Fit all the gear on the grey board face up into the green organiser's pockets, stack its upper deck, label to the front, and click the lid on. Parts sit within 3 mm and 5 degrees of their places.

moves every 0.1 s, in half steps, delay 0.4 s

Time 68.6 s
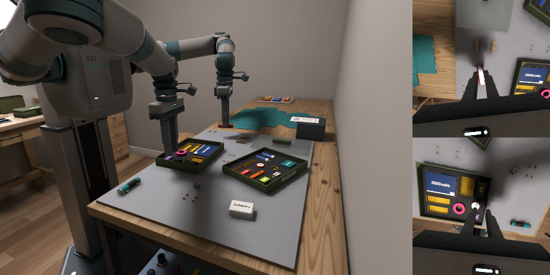C520 R469573426500600500459500409027e447477349 L519571493500600501477501403019e517483575

R536498436500496500500 L448498464500456500500e519498446
R536500436500494500500 L448498464498456501500e517496450
R537500438 L446498465498456501500
R535502439499494498500 L446498465500456500500
R533504443499494498500 L446498465500456500500
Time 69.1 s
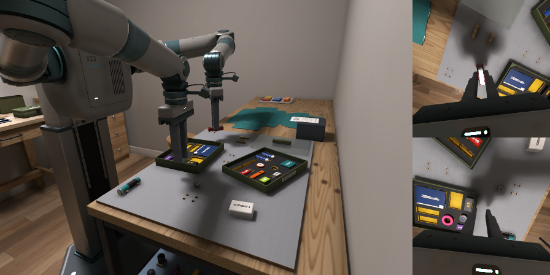C520 R479573411500600500463500407027e440478341 L506571484501600501515501401019e522482564

R528508450 L448498464500456500500
R521514462499496498500e494510494 L448498464498456501500
R513512476499496498500 L448498464498456501500e509496434
R506506487 L447500467500456500500
L450502467500456500500
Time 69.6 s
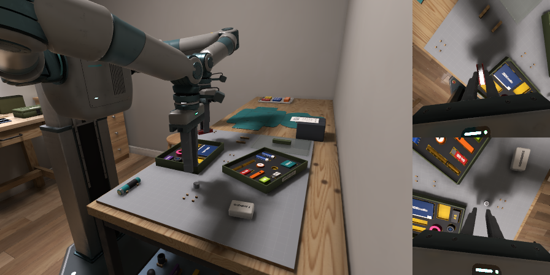C520 R487574397500600500468500405027e434480336 L495571476501600501548501413019e526481551

L451506469500456500500
L457510472498456501500
L466514479498458501500
L477512486498468501500
R499498503 L489506493500482500500
